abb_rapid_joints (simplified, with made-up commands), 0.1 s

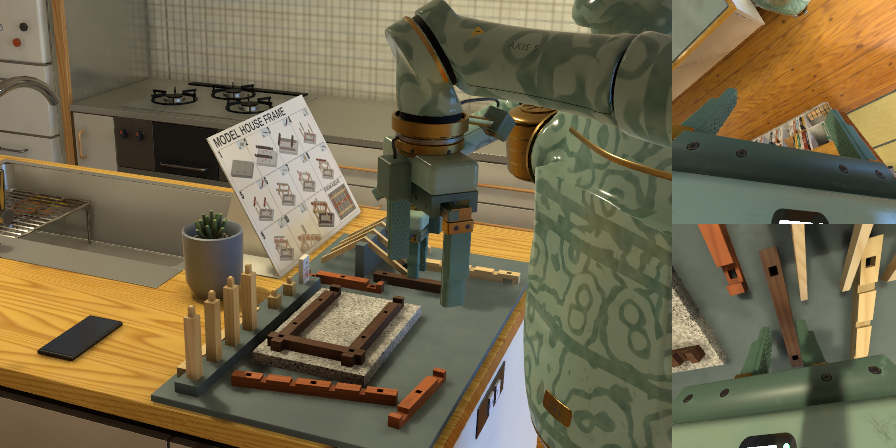R joints 85 136 -113 116 104 -72 -137, 65 -588 54, 1 2 -100, -69 -73 -2, 31. L joints 137 29 -107 100 162 -109 100, 398 116 379, 0 0 -100, 0 100 0, 110. Torso joints 426. Base. Camera 771 872 732, -33 -88 -34, -94 35 1
T_ROB_R: MoveAbsJ [85.0,136.1,-112.7,115.6,104.1,-72.5,-136.9], v10, fine, tool0;
T_ROB_R: g_MoveTo 31.3;
T_ROB_L: MoveAbsJ [136.7,29.0,-107.4,100.4,162.4,-108.8,100.2], v10, fine, tool0;
T_ROB_L: g_MoveTo 110.0;
Set_torso [426.0];
Set_base [0.0,0.0,0.0];

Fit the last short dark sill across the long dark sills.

T_ROB_R: MoveAbsJ [85.1,135.9,-113.0,115.5,103.6,-72.1,-136.7], v30, fine, tool0;
T_ROB_L: MoveAbsJ [136.8,29.0,-107.4,100.4,162.4,-108.8,100.2], v10, fine, tool0;
Set_base [0.2,-0.1,0.0];
